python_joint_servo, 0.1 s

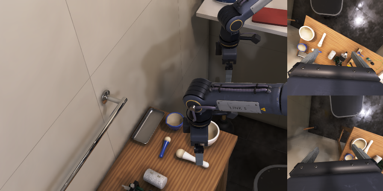R joints -6 15 4 112 -24 59 23, 395 -200 227, 0 0 -100, 0 100 0, 110. L joints -15 28 -3 86 -19 72 20, 494 162 273, 0 0 -100, 0 100 0, 110. Torso joints 500. Base. Camera 488 813 1256, 15 -64 -75, -99 -9 -11
right.servo_j([-0.099, 0.265, 0.066, 1.947, -0.426, 1.030, 0.404])
right.gripper.move(0.110)
left.servo_j([-0.266, 0.496, -0.044, 1.495, -0.338, 1.248, 0.350])
left.gripper.move(0.110)
torso.move(0.500)
base.move(0.000, 0.000, 0.000)

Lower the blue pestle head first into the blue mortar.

right.servo_j([-0.098, 0.271, 0.066, 1.942, -0.426, 1.030, 0.402])
left.servo_j([-0.265, 0.503, -0.044, 1.491, -0.338, 1.248, 0.350])
